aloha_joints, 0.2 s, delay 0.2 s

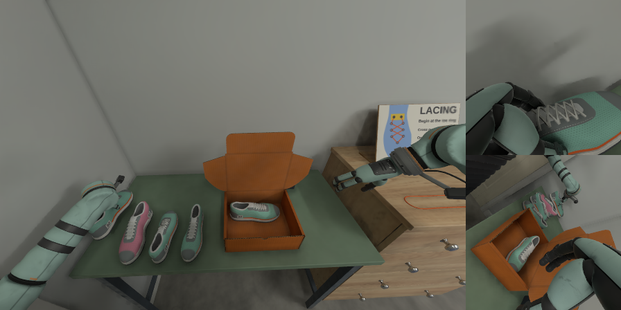R joints 53 79 -30 103 140 -84 -42, 477 -271 1073, 31 3 -95, -7 100 1, 58, tips 13 4 105, 18 75 106, 3 75 105. L joints 11 50 4 105 52 -122 151, 443 544 895, 38 7 -92, 16 -99 -1, 45, tips 12 -10 105, 17 -69 105, 3 -68 105. Torso joints 260. Base. Camera 140 12 1403, 81 12 -58, 13 -99 -1
[0.190, 0.881, 0.073, 1.826, 0.900, -2.133, 2.642, 0.56, 0.012, -0.010, 0.105, 0.017, -0.069, 0.105, 0.003, -0.068, 0.105, 0.924, 1.385, -0.523, 1.806, 2.441, -1.472, -0.733, 0.73, 0.013, 0.004, 0.105, 0.018, 0.075, 0.106, 0.003, 0.075, 0.105, 0.260, 0.000, 0.000, 0.000]

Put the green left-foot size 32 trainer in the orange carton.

[0.271, 0.848, 0.179, 1.992, 1.136, -2.484, 2.706, 0.39, 0.016, -0.048, 0.093, 0.017, -0.043, 0.099, 0.004, -0.054, 0.102, 1.116, 1.234, -0.621, 1.543, 2.584, -1.793, -0.869, 0.72, 0.013, 0.004, 0.105, 0.018, 0.075, 0.106, 0.003, 0.075, 0.105, 0.260, 0.000, 0.000, 0.000]
